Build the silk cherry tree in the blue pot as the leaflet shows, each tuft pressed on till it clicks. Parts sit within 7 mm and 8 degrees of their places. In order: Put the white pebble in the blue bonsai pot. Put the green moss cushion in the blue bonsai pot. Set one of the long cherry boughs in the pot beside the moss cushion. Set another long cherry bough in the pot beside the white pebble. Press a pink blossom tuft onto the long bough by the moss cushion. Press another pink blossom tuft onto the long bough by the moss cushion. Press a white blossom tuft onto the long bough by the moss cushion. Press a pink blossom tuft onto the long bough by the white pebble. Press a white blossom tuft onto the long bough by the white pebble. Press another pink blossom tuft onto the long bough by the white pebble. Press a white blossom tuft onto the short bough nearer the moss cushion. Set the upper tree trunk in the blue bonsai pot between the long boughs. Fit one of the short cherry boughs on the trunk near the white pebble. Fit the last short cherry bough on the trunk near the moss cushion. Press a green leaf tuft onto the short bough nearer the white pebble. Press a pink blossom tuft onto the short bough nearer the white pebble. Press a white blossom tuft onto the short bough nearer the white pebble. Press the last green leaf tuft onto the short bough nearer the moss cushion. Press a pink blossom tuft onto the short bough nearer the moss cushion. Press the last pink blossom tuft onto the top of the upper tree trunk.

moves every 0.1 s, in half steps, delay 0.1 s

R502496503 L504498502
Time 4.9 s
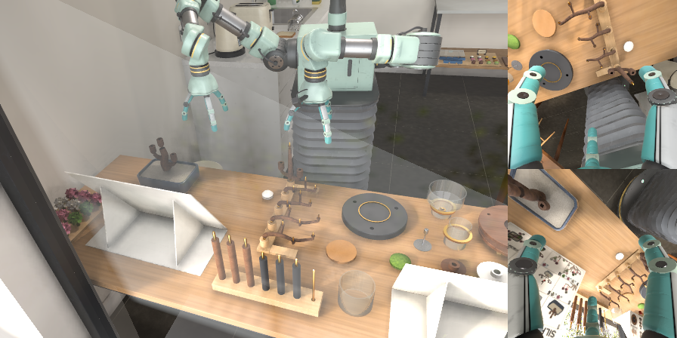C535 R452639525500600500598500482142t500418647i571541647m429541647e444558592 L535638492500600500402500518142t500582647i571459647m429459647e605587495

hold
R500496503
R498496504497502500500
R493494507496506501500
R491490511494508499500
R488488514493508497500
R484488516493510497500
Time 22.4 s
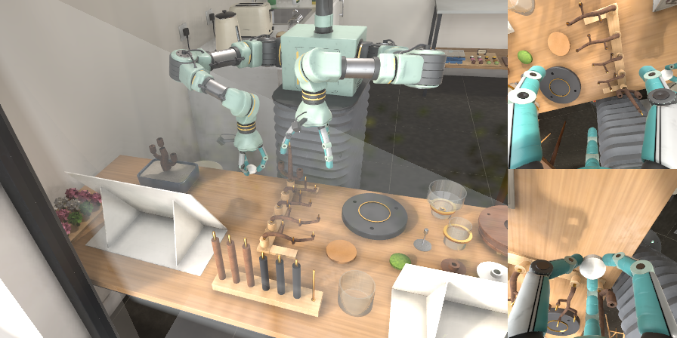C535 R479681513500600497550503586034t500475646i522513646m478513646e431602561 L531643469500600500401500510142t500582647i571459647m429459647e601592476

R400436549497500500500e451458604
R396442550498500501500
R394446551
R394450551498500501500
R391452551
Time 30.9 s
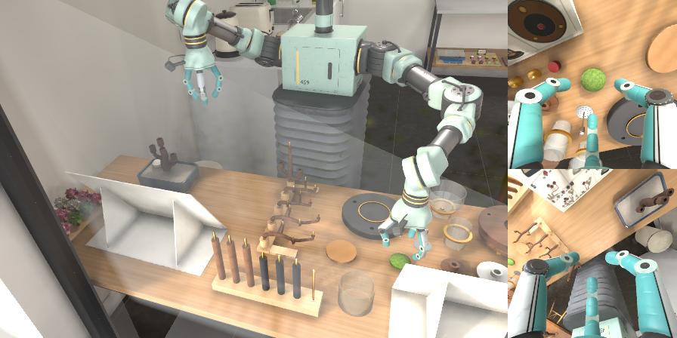C535 R460612506500600499489501599046t500469647i527516646m473515647e442564572 L587693423499600500402499518073t500545647i539478646m461478646e631620477

R580468450501486502500
R560484464500490500500
R541496475500494500500
R519502489
hold
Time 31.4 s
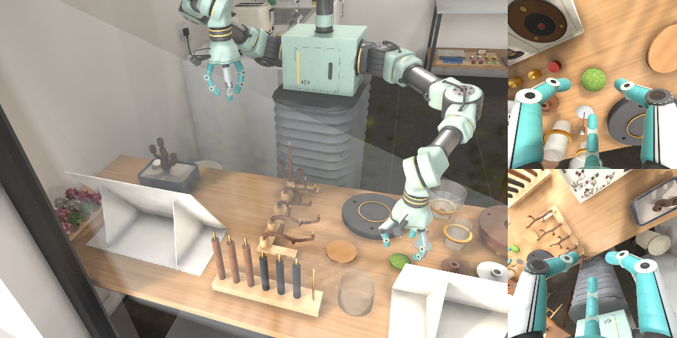C535 R475607496500600500481500598046t500469647i527516646m473515647e451561563 L587693423499600500402499518073t500545647i539478646m461478646e631620477

R500498503
hold
hold
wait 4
R495500506 L498496504
L496496505
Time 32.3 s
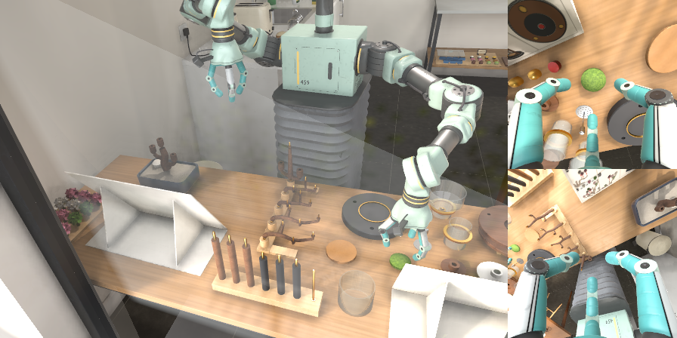C535 R476607496500600500480500598046t500469647i527516646m473515647e452561562 L587693423499600500402499518073t500545647i539478646m461478646e631620477

R495500506
hold
hold
hold
L500516503
L498536504
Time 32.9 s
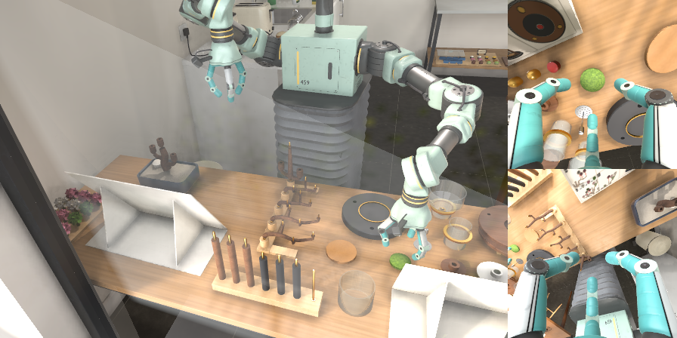C535 R475608496500600500480500598046t500469647i527516646m473515647e451561562 L586693423499600500402499518073t500545647i539478646m461478646e631620477

L498556504
L498562504
L500556503499500498500
L500544503
L500526503
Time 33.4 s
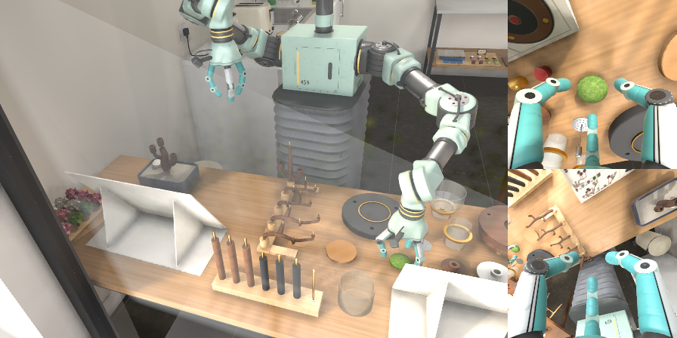C535 R475608496500600500480500598046t500469647i527516646m473515647e451561562 L586705423500600500402500518074t500545647i539478646m461478646e629626477

L500514503500500500500
L500504503
hold
hold
hold
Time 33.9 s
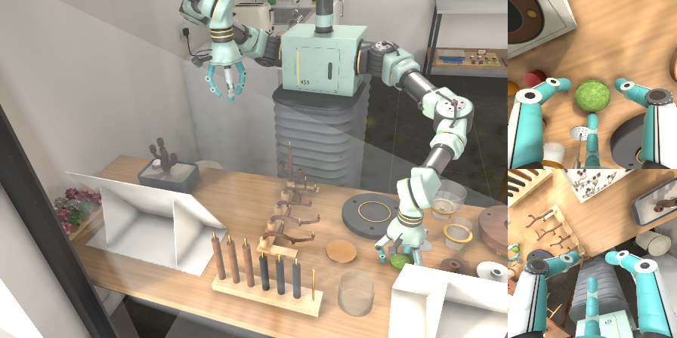C535 R475608496500600500480500598046t500469647i527516646m473515647e451561562 L586709423500600500402500518074t500545647i539478646m461478646e627628477

Lt500495500i496502500m504502500
hold
Lt500495500i496502500m504502500
Lt500495500i496502500m504502500
Lt500495500i496502500m504502500
Lt500495500i496502500m504503500
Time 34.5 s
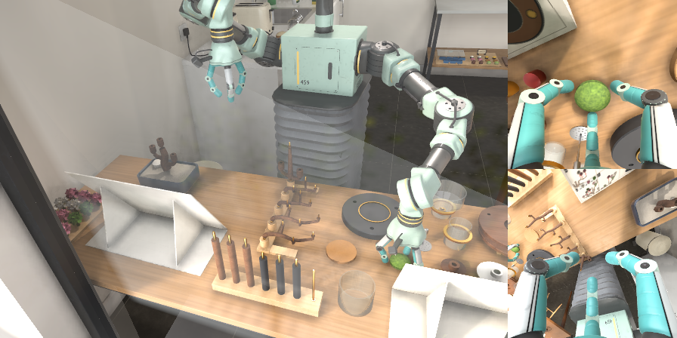C535 R475608496500600500480500598046t500469647i527516646m473515647e451561562 L586709423500600500402500518061t500538647i534480647m466480647e627628477

Lt500494500i496503500m504503500
Lt500494500i496503500m504503500
Lt500499500i499501500m501500500
Lt500497499i496502499m505502499
Lt500493497i491505497m509505497
hold
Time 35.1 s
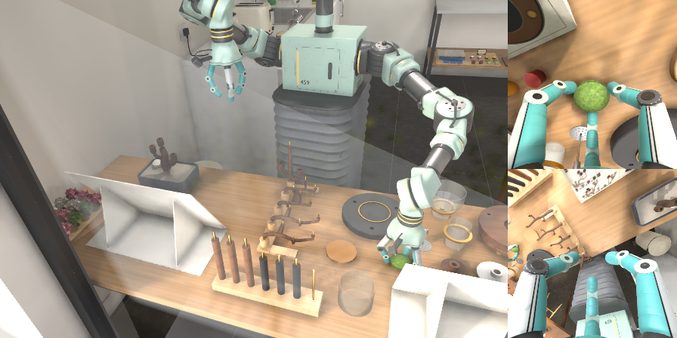C535 R475608496500600500480500598046t500469647i527516646m473515647e452561562 L586709423500600500402500518052t500533647i530482647m470482647e627628477

hold
hold
R498496521499498498500 L498482504
R496492540499496498500 L496464505500502500500
R492486565500494500500 L485440510500506500500
R489484584500492500500 L471424518500512500500
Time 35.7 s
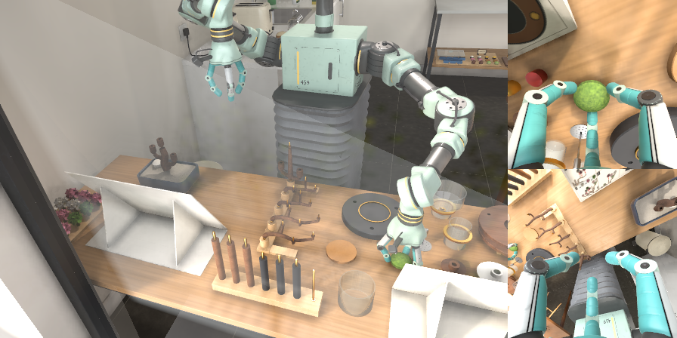C535 R475608498500600500479500598046t500469647i527516646m473515647e450561564 L586707423500600500402500518051t500532646i530483646m471483646e628627477

R487484603500490500500 L452412529500518500500
R489488611500488500500 L435406537500522500500
R490494606500490500500 L419404545500524500500
R490502593502492499500 L412406548500526500500
R492512565502494499500 L408412551500528500500
